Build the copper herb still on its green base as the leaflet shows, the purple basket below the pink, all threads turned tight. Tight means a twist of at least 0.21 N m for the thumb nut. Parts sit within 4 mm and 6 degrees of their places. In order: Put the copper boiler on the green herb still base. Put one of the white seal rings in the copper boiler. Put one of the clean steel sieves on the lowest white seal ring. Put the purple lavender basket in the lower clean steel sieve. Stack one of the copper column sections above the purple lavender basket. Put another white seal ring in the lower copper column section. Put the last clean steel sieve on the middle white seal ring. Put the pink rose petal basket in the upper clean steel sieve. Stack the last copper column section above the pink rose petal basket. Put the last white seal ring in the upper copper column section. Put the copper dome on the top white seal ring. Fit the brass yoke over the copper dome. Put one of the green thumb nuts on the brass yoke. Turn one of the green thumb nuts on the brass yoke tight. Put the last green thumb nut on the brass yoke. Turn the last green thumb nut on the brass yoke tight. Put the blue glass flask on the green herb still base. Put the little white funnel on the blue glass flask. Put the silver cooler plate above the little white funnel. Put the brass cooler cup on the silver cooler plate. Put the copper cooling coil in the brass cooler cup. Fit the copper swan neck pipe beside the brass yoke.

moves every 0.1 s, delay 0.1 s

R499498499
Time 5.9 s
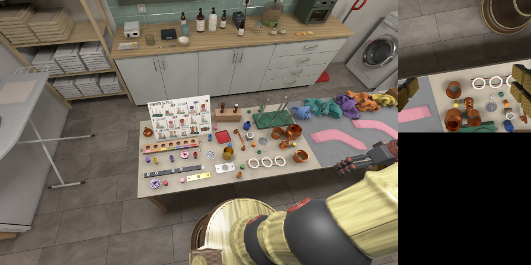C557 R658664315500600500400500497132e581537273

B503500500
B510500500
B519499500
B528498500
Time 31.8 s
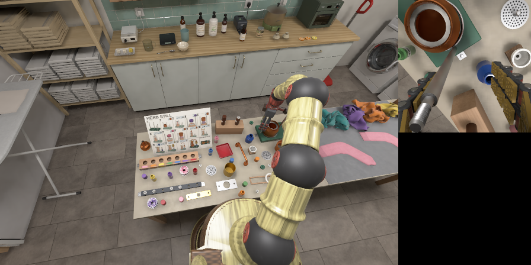C557 R602731418501600501463501407083e576588344

R452506467499500501460
R453506466499500501460
R454506465499500501462
R455506464
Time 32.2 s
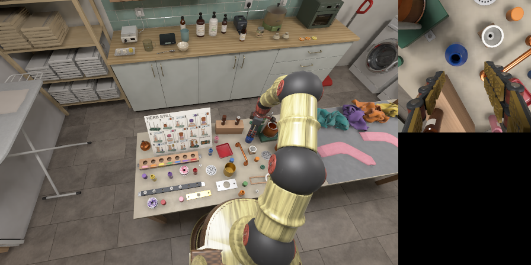C557 R583734405500600500463501407053e566582341

R455507463
R455507463
R456507463
R456506463
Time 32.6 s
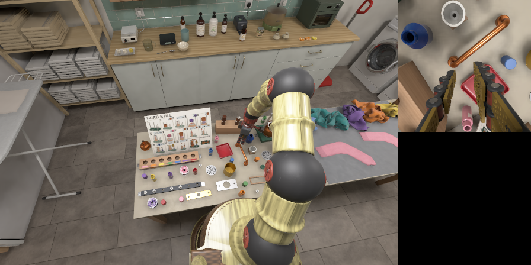C557 R564738390500600500463500407028e556577338

R456507463
R456507463
R457507463
R457507463
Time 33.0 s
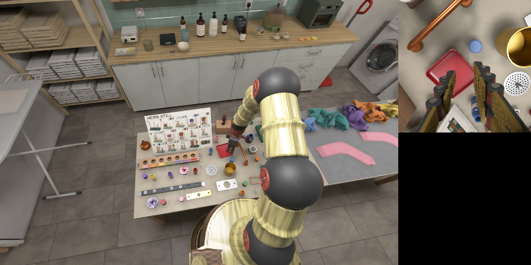C557 R546741376500600500463500407028e544575335

R457510464
R458514464
R462517468
R468520472
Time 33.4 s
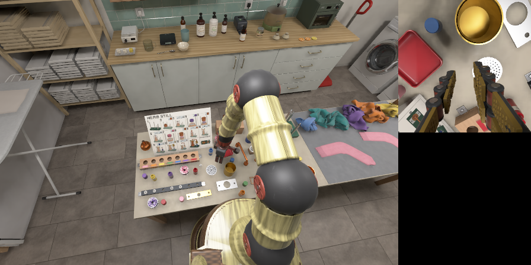C557 R528747361500600500463500407028e531578333

R480520481
R491519490
R498511497
hold
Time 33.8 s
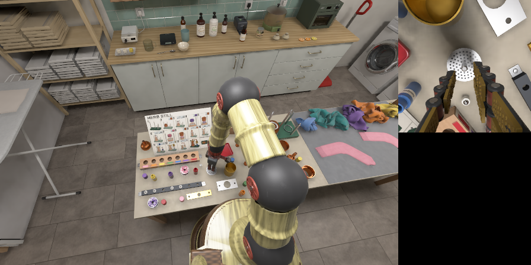C557 R521755355500600500463500407028e526584335

R500498500501500500500
hold
hold
hold
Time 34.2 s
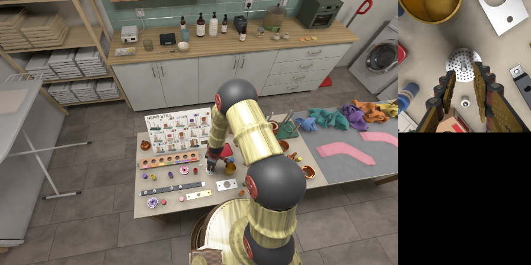C557 R520755355500600500463500407028e525584335

hold
hold
R502498499
R503499499
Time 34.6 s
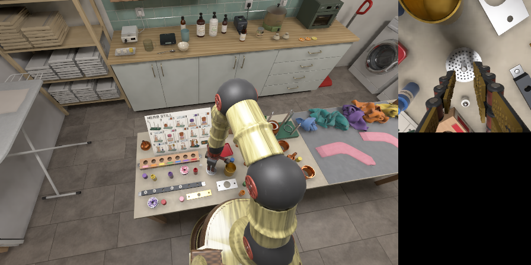C557 R520755355500600500463500407028e525584335

R503499500
hold
hold
hold
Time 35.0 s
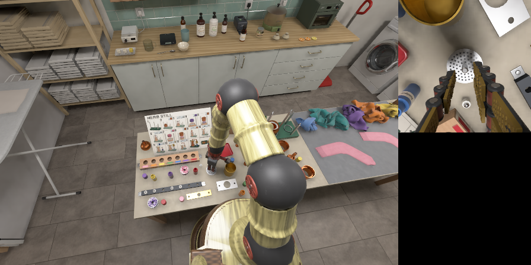C557 R521756355500600500463500407028e526584335

R500506498
R500513498500501500500
R500518498
R501517499
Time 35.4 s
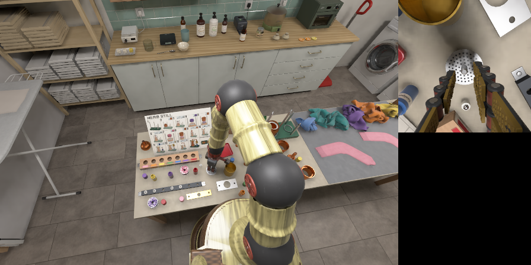C557 R521759355500600500462500408028e525589338

R501514499
R501509498
R501504499
hold
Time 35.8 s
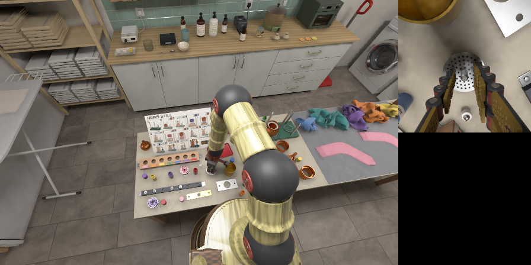C557 R521765355500600500462500408028e525593339

hold
R501498499500500500472
hold
hold
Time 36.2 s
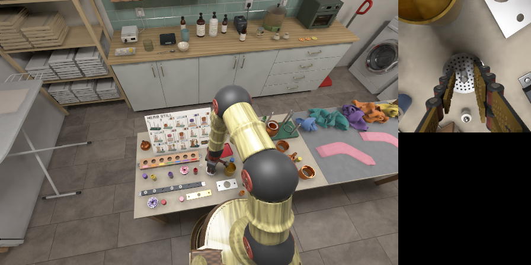C557 R521765355500600500462500408028e525593339

hold
hold
hold
hold
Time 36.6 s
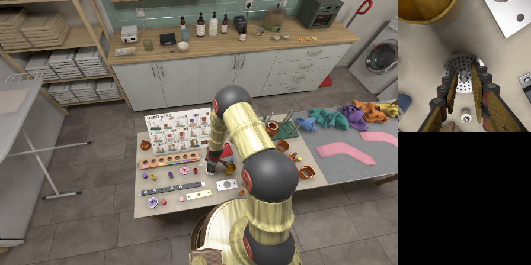C557 R521765355500600500462500408013e525593339

hold
hold
hold
hold
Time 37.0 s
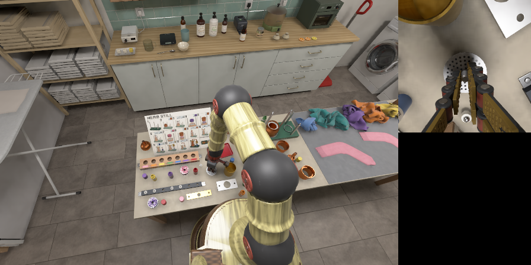C557 R521765355500600500462500408009e525593339

hold
hold
hold
R501488500
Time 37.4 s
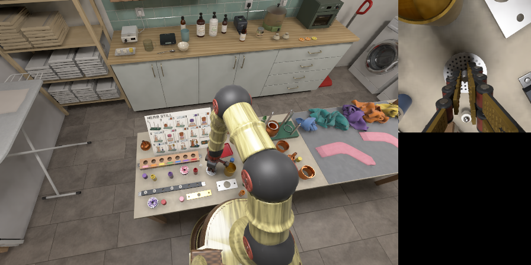C557 R521765355500600500462500408009e525593339

R503477502
R510464510
R519459515
R527460524
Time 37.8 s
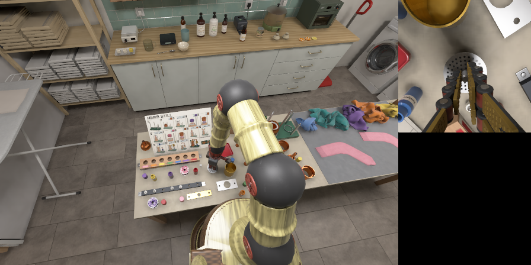C557 R525753358500600500462500408009e530582336

R532467529500501500500
R538478534
R542486536500501500500
R545490536
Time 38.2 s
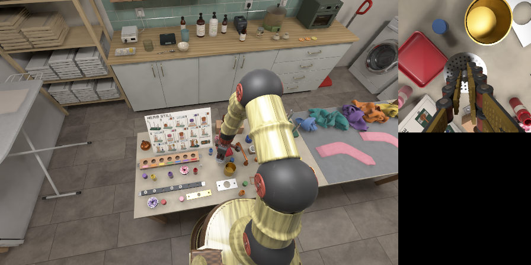C557 R539743372499600500461500408009e542576335

R546490536500501499500
R547490535500501499500
R548491533
R549490532501501499500
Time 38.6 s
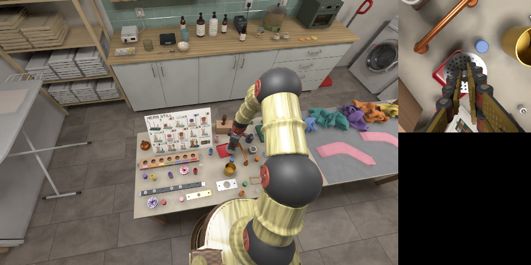C557 R558740386499600499460499408009e554578338

R550490529
R551490528501501499500
R552491525
R553490523500501500500
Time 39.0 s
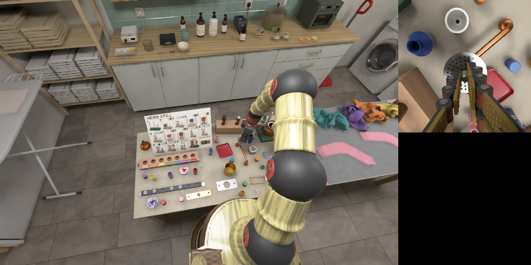C557 R579737398499600500459499409009e566581340

R554490520
R555490516501501499500
R555490513501502499500
R555490512
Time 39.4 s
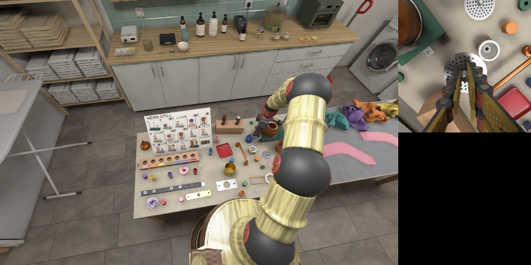C557 R601733405499600500457499410009e578585340

R555491514
R554496518500501499500
R550500523
R540503530
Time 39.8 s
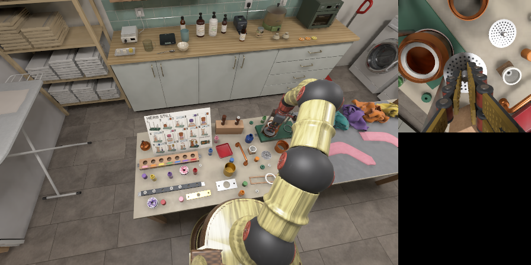C557 R624732413499600499456499410009e589594342

R528503535501501499500
R513502532
R501501523
R496498512
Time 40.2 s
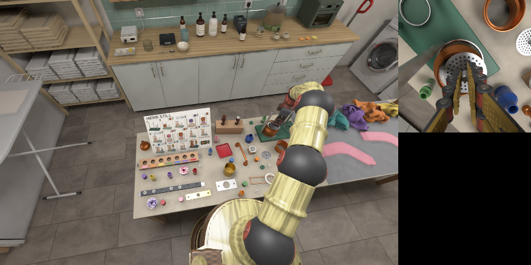C557 R631734425499600499455499411009e592606346

R497497503
hold
hold
hold
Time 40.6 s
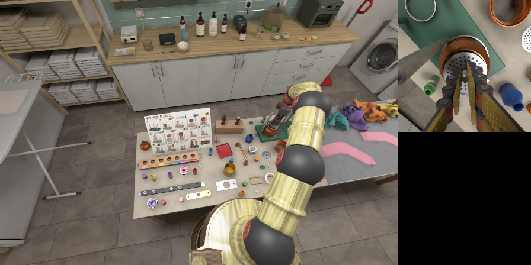C557 R631733426500600500455500411009e592607347

hold
R498498499
R496497499
hold
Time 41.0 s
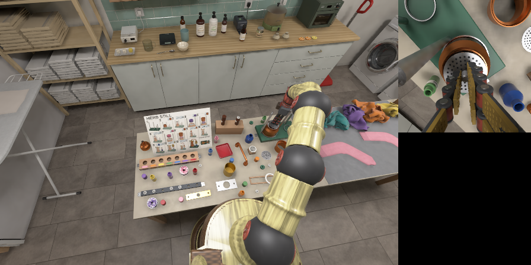C557 R631734426500600500455500411009e592607347

hold
hold
hold
R500501499
R500504499500500499500
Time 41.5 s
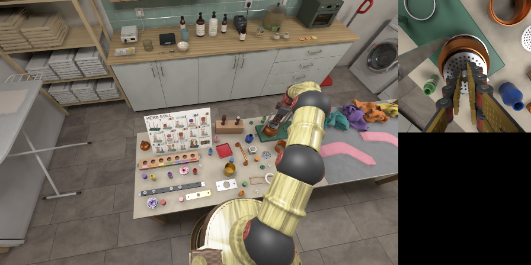C557 R631734426500600500455500411009e592607347

R500508499
R499509499
R499508498
R499506498
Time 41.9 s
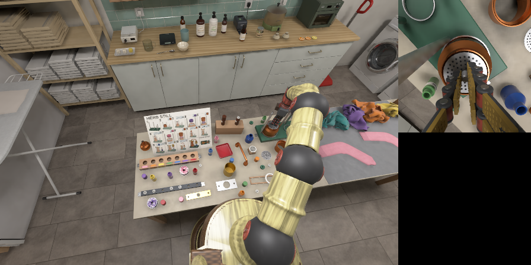C557 R631738426500600500455500411009e592610348

hold
R499500498
hold
hold
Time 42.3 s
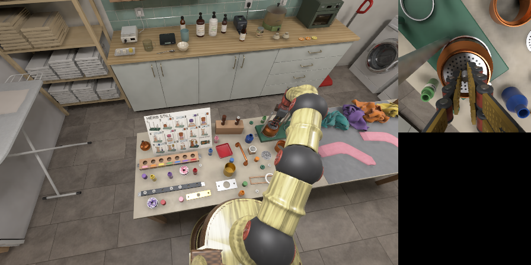C557 R631739427500600500455500411009e592611348

R499500498500500500517
hold
hold
hold
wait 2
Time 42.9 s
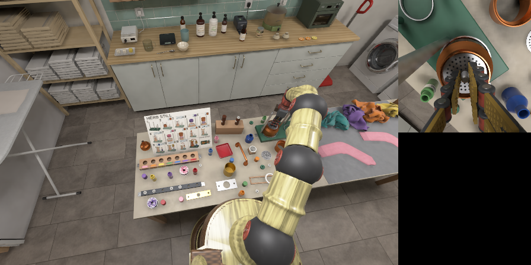C557 R631740426500600500455500411019e592611348

hold
hold
hold
hold
hold
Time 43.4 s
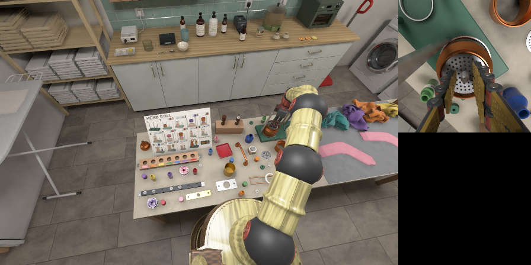C557 R631740426500600500455500411026e592611348

hold
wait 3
R499487498
R498476497
R495465493
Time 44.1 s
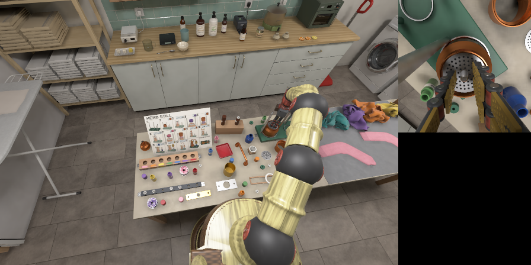C557 R631735426500600500455500411026e591607347

R489464485
R481472475
R473485465500500500540
R467498458499500501540
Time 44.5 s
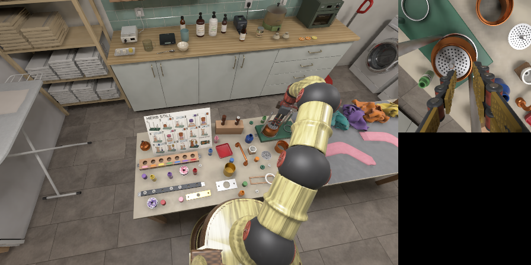C557 R624725417501600501455501411026e587591341

R464501458499501501540
R463504461499502501540
R462503464499502500540
R458503465499502500539
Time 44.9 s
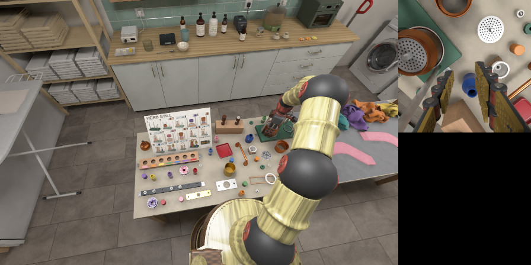C557 R610727401500600500453501412042e581580336

R453504466500502500500
R451504466500503500500
R450504467
R449504469499502501500
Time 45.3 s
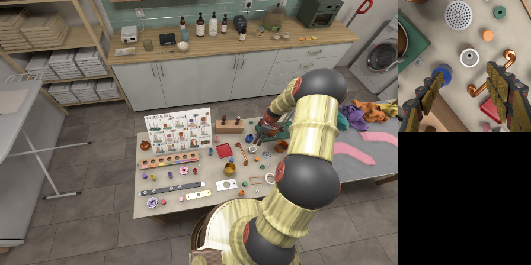C557 R590729388501600501450501413073e571573332

R449505470499503501500
R449504471
R448504471500502501500
R448504471500503501500
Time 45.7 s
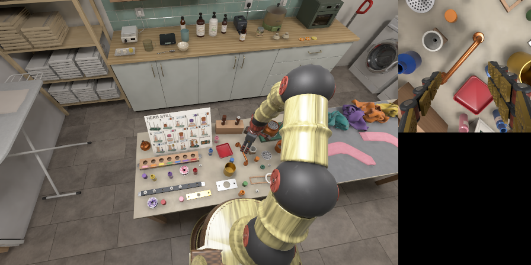C557 R569732376501600501447501415073e560569329

R448504471
R449504472499502501500
R449505472499503501500
R449505472500503501500
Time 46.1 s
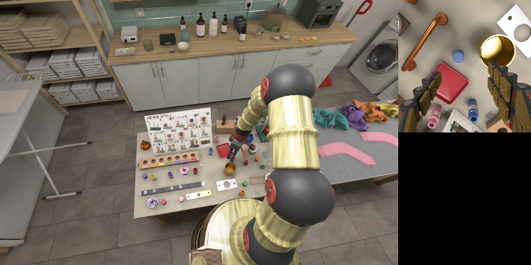C557 R548734365501600500444501417073e547568327

R449505472500502501500
R449504471500502501500
R449504472500503501500
R450505471500503501500
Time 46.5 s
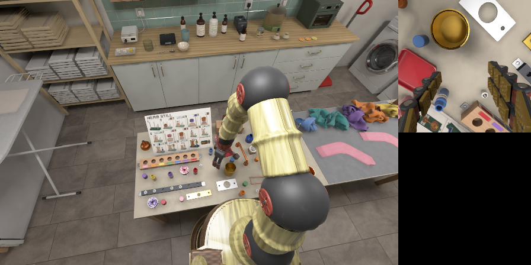C557 R526737354501600501441501420073e532567324

R450505472499502501500
R450504472499502501500
R449504472500503501500
R449505472500503501500
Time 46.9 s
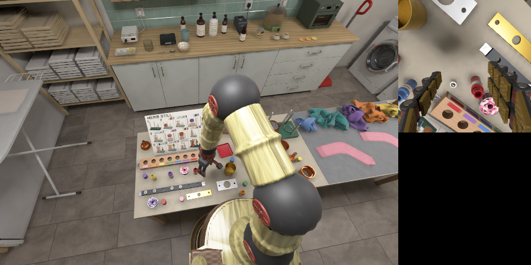C557 R505739343501600500437501422073e516569319

R449505472
R449505472499502502500
R449505472499503502500
R449505472500503501500
